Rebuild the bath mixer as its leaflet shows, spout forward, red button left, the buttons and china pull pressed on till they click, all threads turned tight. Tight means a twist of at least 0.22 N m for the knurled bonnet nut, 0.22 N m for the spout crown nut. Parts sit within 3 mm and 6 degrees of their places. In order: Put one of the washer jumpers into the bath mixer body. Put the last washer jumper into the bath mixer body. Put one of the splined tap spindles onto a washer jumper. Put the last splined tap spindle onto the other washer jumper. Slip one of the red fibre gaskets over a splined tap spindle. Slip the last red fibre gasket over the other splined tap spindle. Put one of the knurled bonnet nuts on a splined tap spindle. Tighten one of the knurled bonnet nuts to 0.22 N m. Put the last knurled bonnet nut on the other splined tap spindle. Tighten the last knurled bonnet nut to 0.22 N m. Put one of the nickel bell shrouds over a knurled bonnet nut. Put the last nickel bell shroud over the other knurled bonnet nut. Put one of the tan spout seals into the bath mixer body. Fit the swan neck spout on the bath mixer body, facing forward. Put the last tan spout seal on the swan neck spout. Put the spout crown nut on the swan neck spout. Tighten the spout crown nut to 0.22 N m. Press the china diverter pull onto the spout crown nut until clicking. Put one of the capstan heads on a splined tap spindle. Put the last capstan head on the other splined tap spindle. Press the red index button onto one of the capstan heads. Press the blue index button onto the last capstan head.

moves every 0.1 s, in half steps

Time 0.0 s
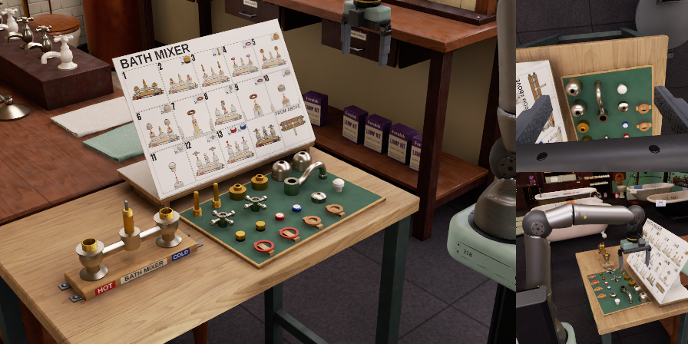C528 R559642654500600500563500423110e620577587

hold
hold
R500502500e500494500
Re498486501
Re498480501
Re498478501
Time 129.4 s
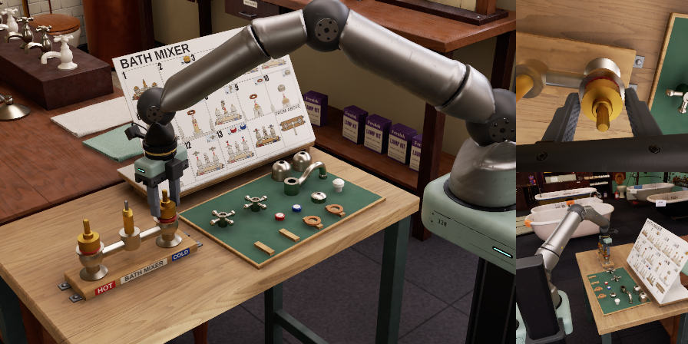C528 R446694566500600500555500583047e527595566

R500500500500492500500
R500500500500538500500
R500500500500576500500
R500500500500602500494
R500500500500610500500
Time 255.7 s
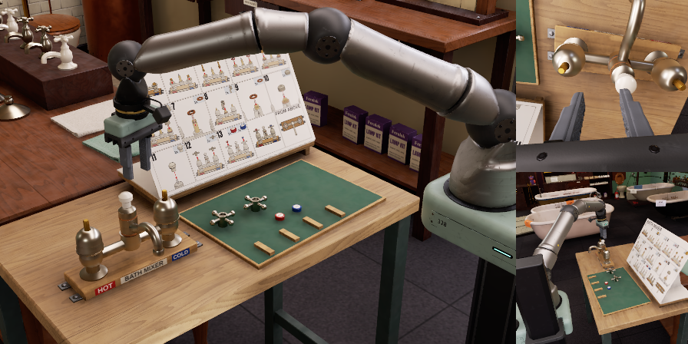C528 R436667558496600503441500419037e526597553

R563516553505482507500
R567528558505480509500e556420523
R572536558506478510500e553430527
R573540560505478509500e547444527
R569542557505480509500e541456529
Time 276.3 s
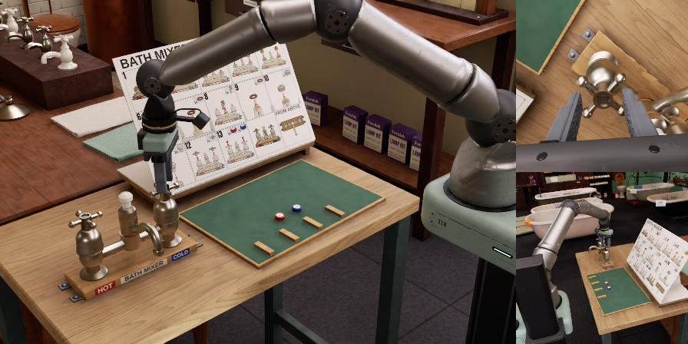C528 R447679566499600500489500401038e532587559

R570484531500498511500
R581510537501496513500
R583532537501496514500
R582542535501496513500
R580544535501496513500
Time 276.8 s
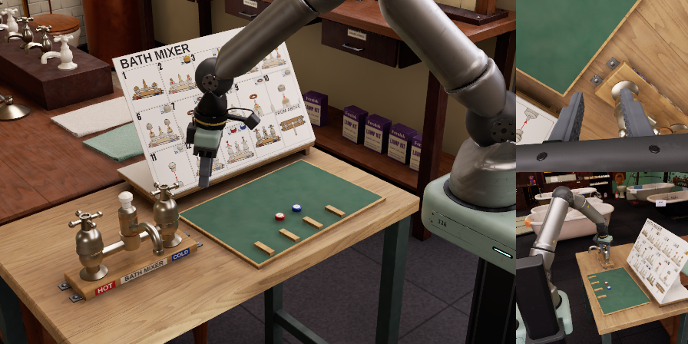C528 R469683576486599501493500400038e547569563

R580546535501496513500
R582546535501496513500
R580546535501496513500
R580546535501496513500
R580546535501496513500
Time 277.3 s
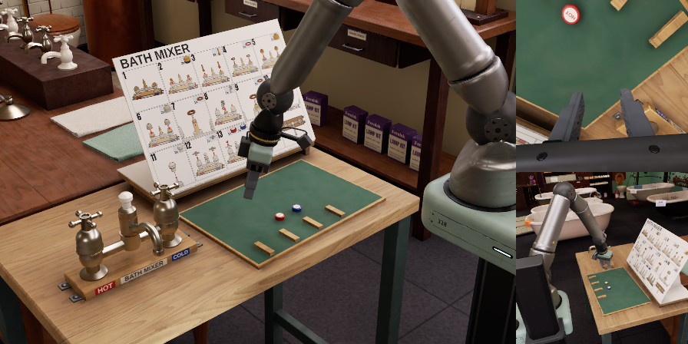C528 R491696585473596501497500400038e556564574

R572544532501496513500
R560542526500498511500
R541538518500498506500
R520530507
R504520500
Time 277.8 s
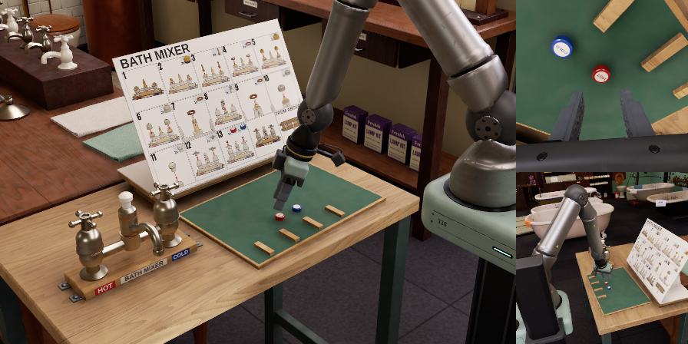C528 R505706591466594501499500400038e559567590

R500514500
R501508502
R500504500
hold
hold
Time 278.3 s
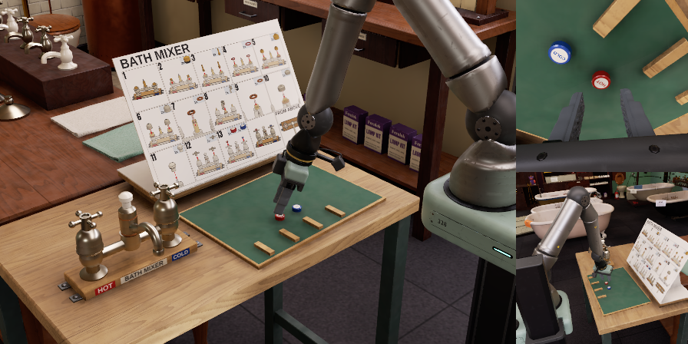C528 R505708591466594501499500400038e557569591

R500512500
R498524501
R498526501
R500520500
R500512500
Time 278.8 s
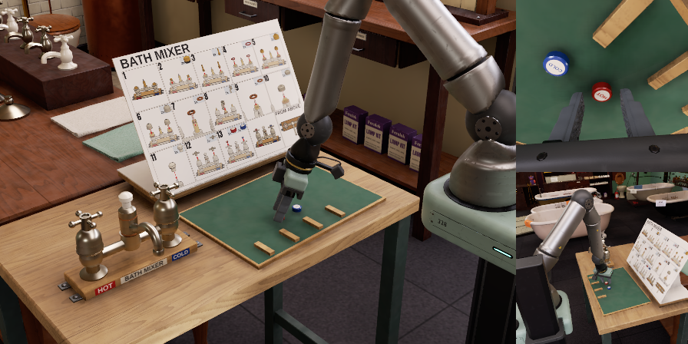C528 R505714591466594501499500400038e554573593

hold
hold
R499498498498500501462
hold
hold
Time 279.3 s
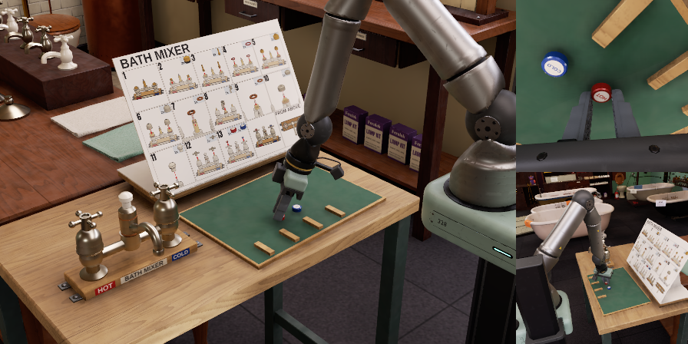C528 R505714591466594500499499400020e554573594

hold
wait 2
R497482499
R492462495
R469448482
R445444470502502499500
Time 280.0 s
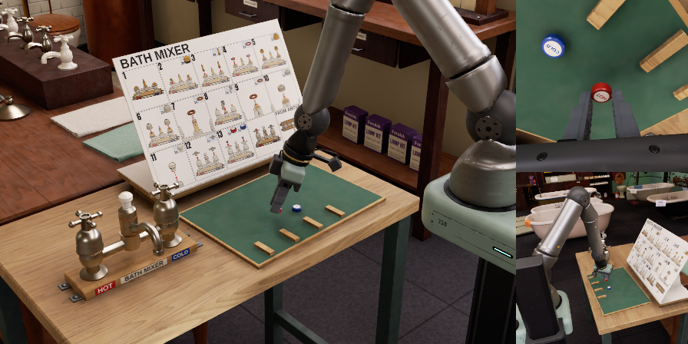C528 R502707589465594500499499400020e557568589

R431444460
R425446456500502500500
R423448457
R425448456
R425448456501502502500
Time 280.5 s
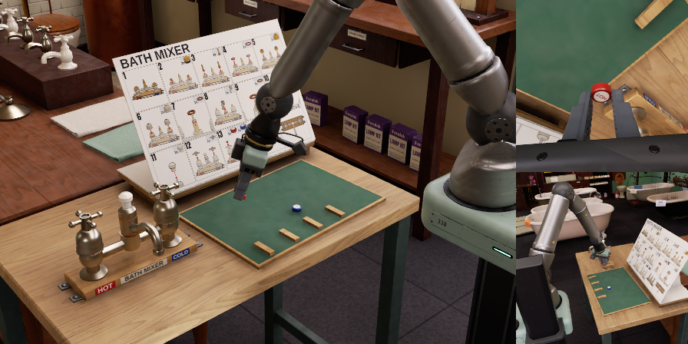C528 R481692578466594501498500400020e555564569

R423448457
R423450457500502500500
R423450457
R423452457
R423456455
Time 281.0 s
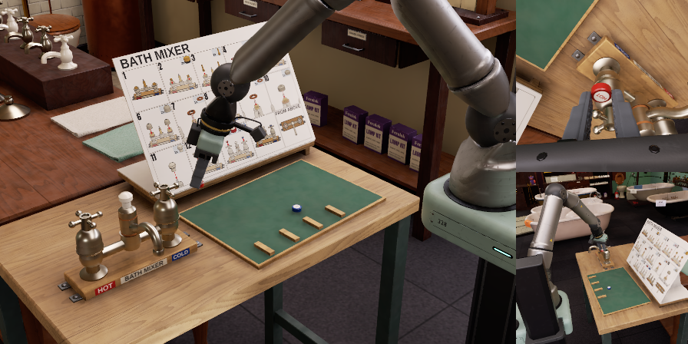C528 R460677566466594501496500400020e551567557

R420464454501502502500
R415470452
R415476452500502500500
R415482452
R414490450
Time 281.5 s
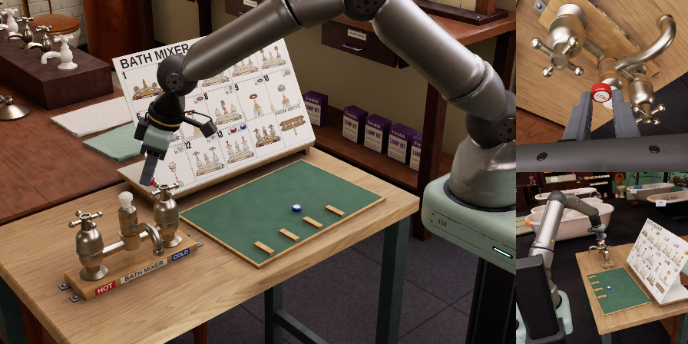C528 R437669553466594502494500400020e539578548

R412494450501502502500
R410498449
R414500450499502503500
R428506459
R445512470
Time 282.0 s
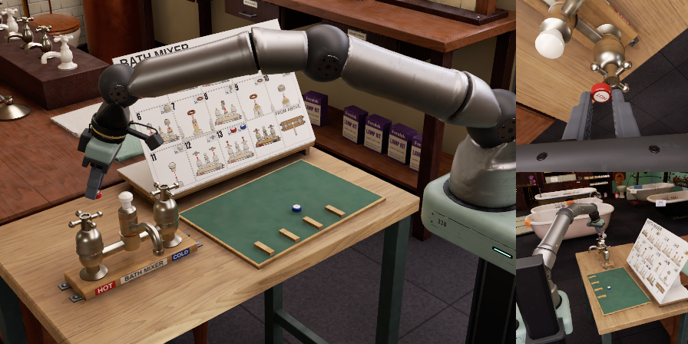C528 R414669540466594503492500400020e523605544

R468516484
R488516496
R497510499
R499510498
hold
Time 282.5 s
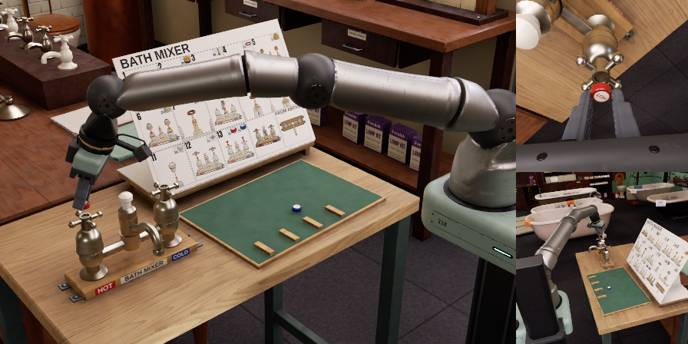C528 R409673538466594502492500400020e520615544

hold
hold
hold
R500502500
R501506502
R498510501
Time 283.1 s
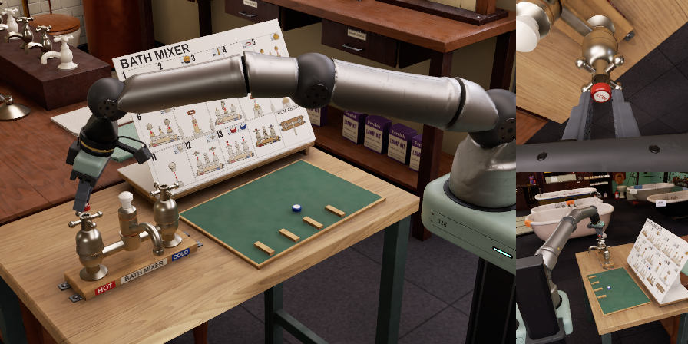C528 R409674538465594502493500400020e520615544

R498512501
R500512500
R502510499
R500512500
R500512500
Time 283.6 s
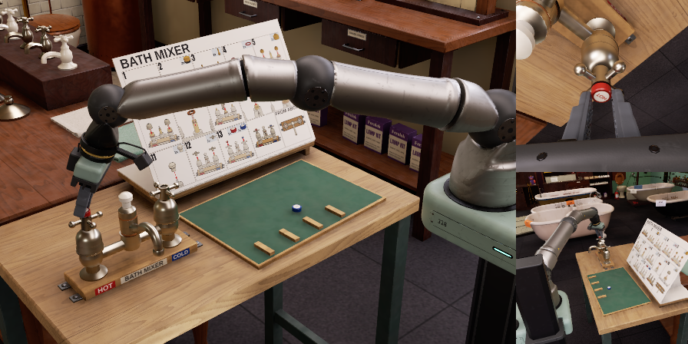C528 R409678538466594502493500400020e519616544

R500512500
R500514500
R500518500
R501522502
R501524502
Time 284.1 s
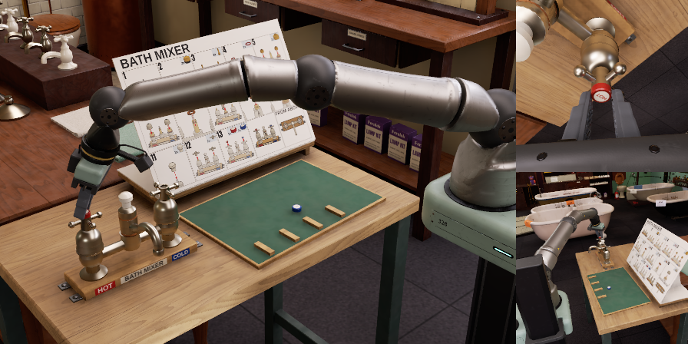C528 R409678538464593502493499400020e520616544

hold
hold
R500512500
R500502500500500496512
R501500502
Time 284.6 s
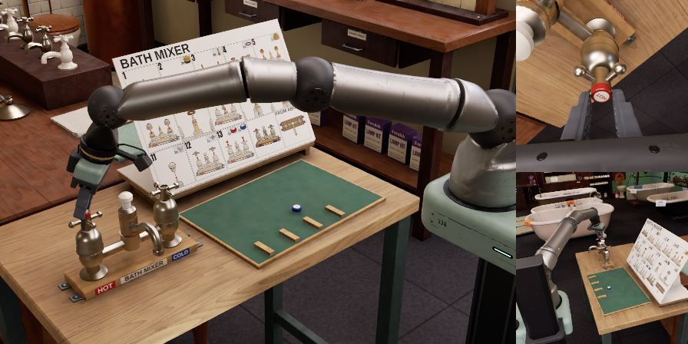C528 R409678538466594502493500400032e519617544

hold
hold
R500496500
R505480502
R516464509500502500505
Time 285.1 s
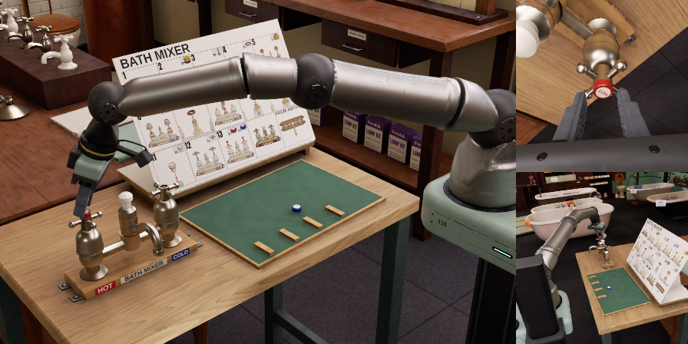C528 R410675538466594502492500400032e520615544

R540466525500502496500
R565476539500502494500
R581490548499502492500
R590502551499502492500
R592514554500504489500
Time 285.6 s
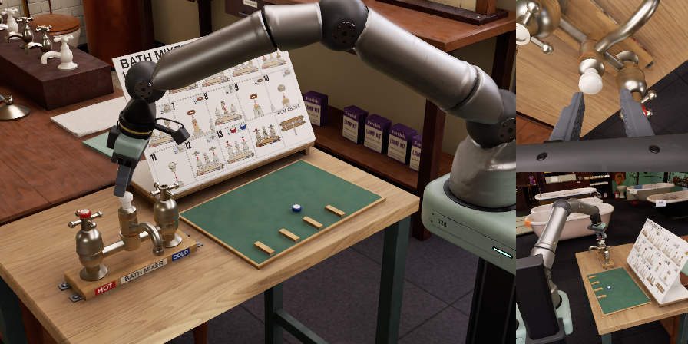C528 R430672550472596502490500400037e531589547

R593516556500504489500
R593518556500502489500
R593518556498502490500
R592522555498504490500
R590526555500504489500
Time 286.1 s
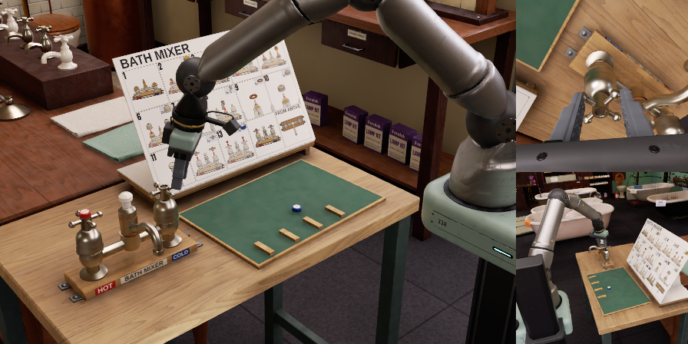C528 R456677565480598502487500401037e543573553

R587532554501502491500
R587536552499502492500
R587540552498504490500
R587540552498504490500
R587540552499502492500
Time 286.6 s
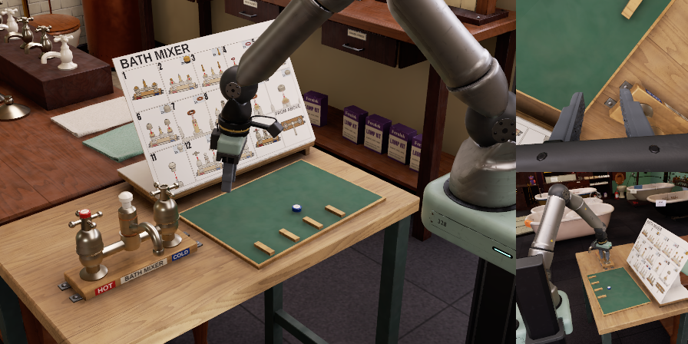C528 R481688580488599501485500401037e550567561

R587540552499502492500
R586540550498502490500
R586540550499502492500
R586540550499502492500
R584538551499504492500
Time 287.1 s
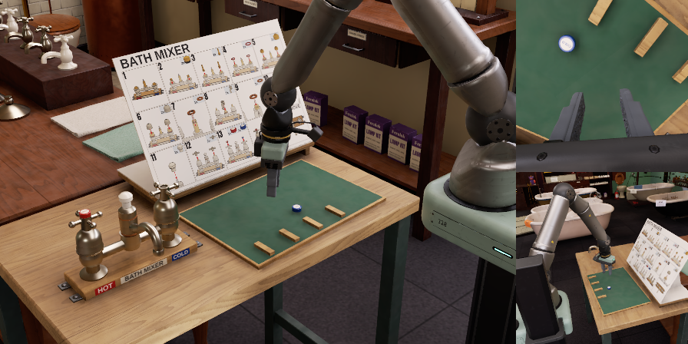C528 R505699594496600500483499402037e553565570

R576538546499504492500
R564538537500502494500
R541534523500500496500
R516528509
R503520501
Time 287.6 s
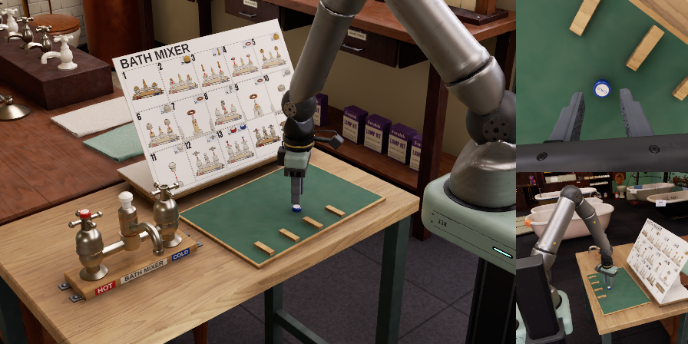C528 R517708600500600500482500402037e552568579

R500512500
R500506500
hold
hold
R498512501
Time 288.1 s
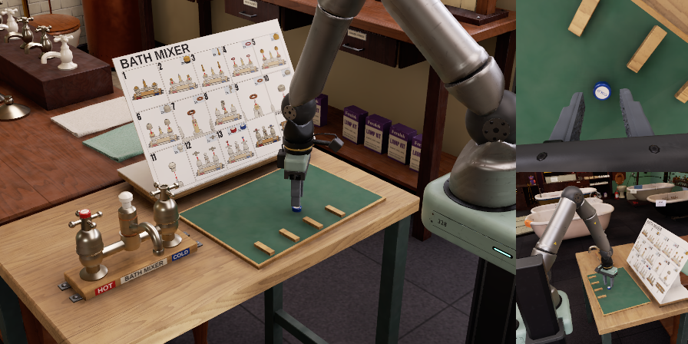C528 R517710600500600500482500402037e551569579

R498524501
R498526501
R500520500
R500512500
hold
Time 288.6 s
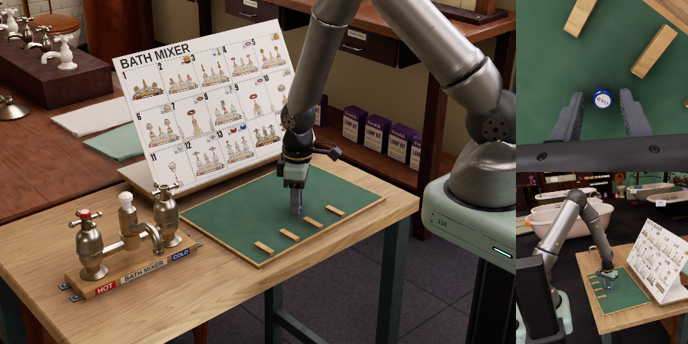C528 R517715601500600500482500402037e547573581

hold
R500498500500500500463
hold
hold
hold
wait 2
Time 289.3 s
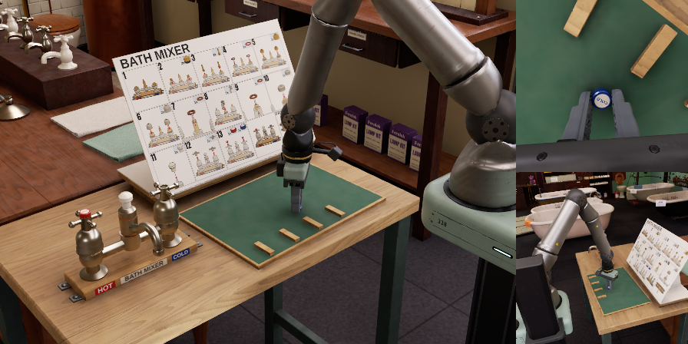C528 R517715601500600500482500402021e547573581

R495482498
R486462492
R465450481
R440446472500502500500
R425448462
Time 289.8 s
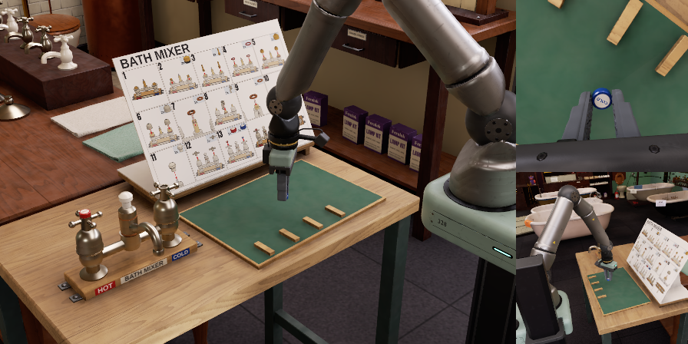C528 R507703596500600500481500402021e550569574

R419450458499502498500
R418452459
R418454459500502500500
R418454459
R418454459
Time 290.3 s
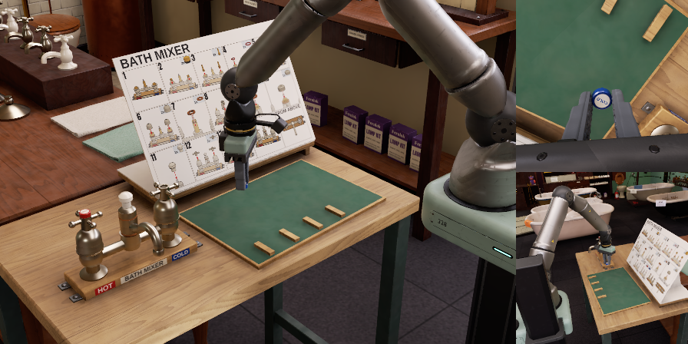C528 R484689584501600500479500402021e547570564

R418454459501502502500
R419454458
R419454458
R418454461500502500500
R416456460
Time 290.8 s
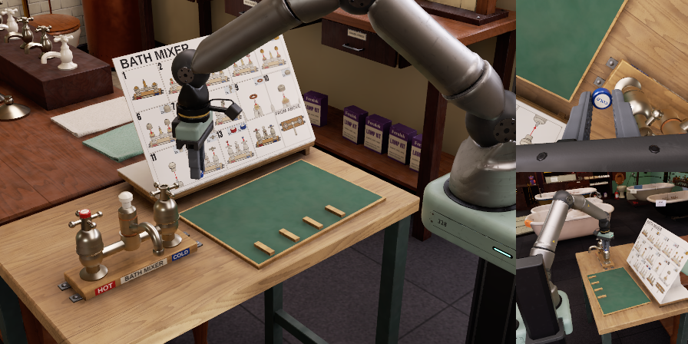C528 R461676573500600500477500403021e541576558

R418460459
R428474464
R444488472
R468504484498502501500
R490516495
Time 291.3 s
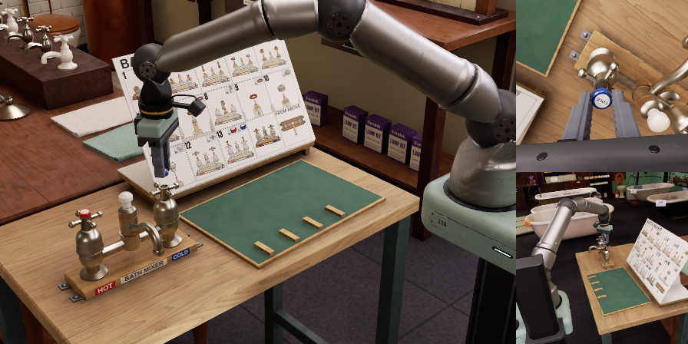C528 R446672566501600500477500403021e532587555

R498516501
R500510500
R500506500
hold
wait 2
R500502500
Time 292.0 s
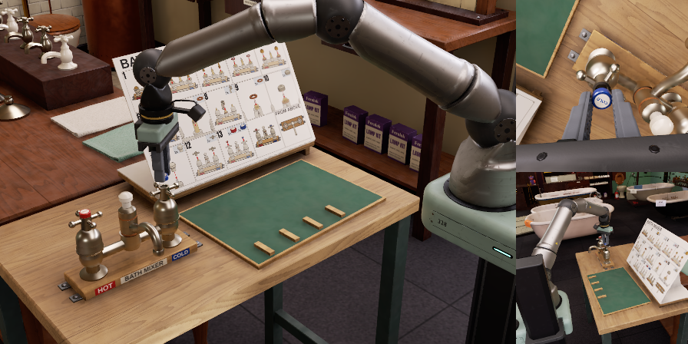C528 R446674566500600500477500403021e531588555

R500506500
R500510500
R501512502
R501512502
R500510500
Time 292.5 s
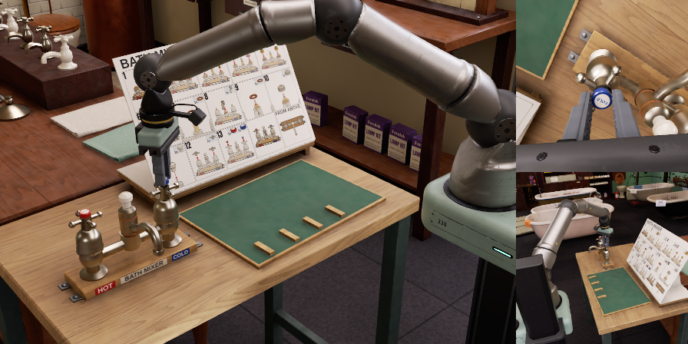C528 R446677566500600500477500403021e530589555

R499510498
R500512500
R500512500
R500512500
R500516500
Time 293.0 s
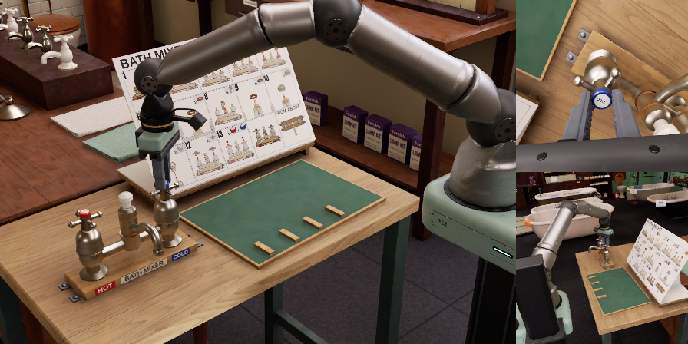C528 R446679566500600499477499403021e530590555

R503520501502500499500
R503522501
hold
hold
hold
R502510499
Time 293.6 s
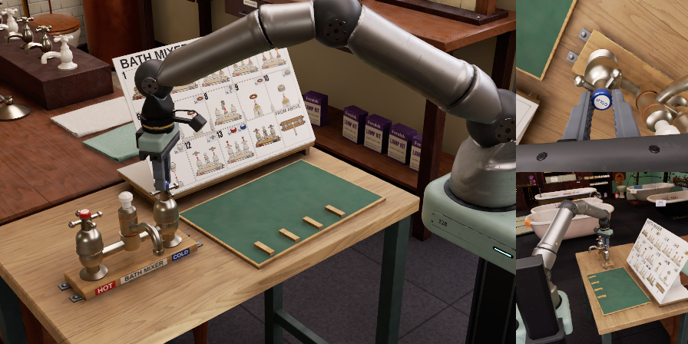C528 R446679566500600500477500403020e530590555

R502502499499500498512
R500500500
hold
hold
R500496500
R500482500
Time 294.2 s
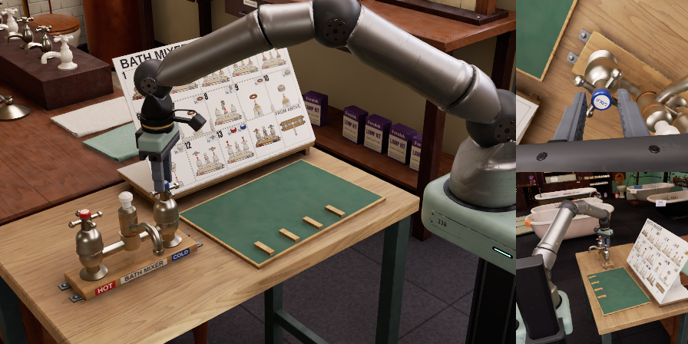C528 R446679566500600500477500403032e530590555

R502464499
R505440496500498500500
R508422488500494500540
R514414482500490500540
R520416475500488500540
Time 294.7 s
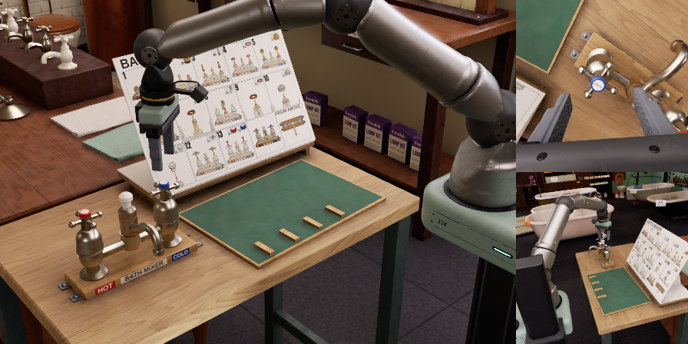C528 R448662564500600500481500402072e535582554

R520424475500488500537
R519434478500490500500
R513452484500492500500
R506470489
R502486495499498498500
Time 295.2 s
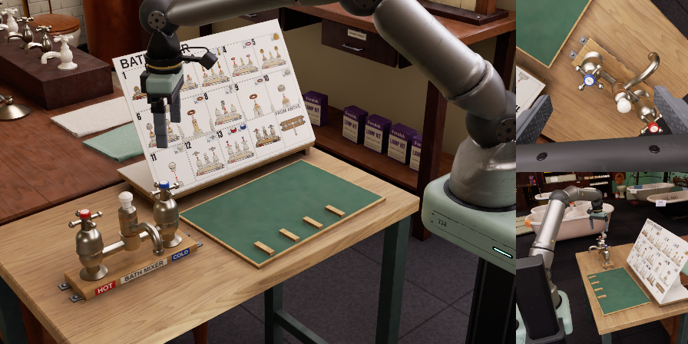C528 R452646558499600500489500401109e542575553

hold
R500500500
hold
hold
hold
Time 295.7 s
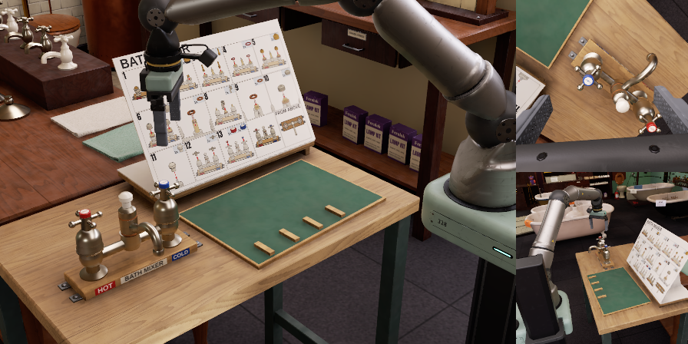C528 R452645558500600500489500401109e541575553

hold
hold
hold
hold
hold
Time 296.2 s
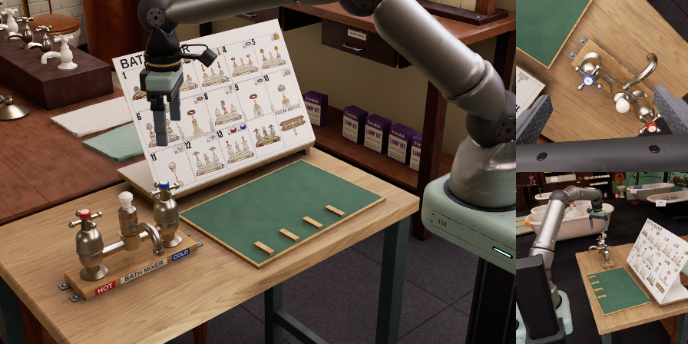C528 R452645558500600500489500401109e541575553

done
